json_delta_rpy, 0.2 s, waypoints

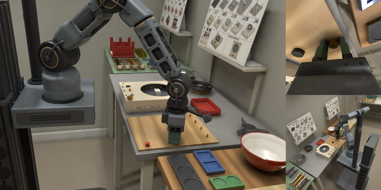R 446 -247 22, 0 0 -100, -31 -95 0, 38. Base. Camera 178 -964 501, 19 90 -40, 98 -19 5

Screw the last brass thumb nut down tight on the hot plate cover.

{"arm": {"position": {"x": -0.1, "y": 0.1, "z": 0.1}, "rotation": {"roll": -0.3, "pitch": -0.3, "yaw": 0.0}, "grip": 0.00}}
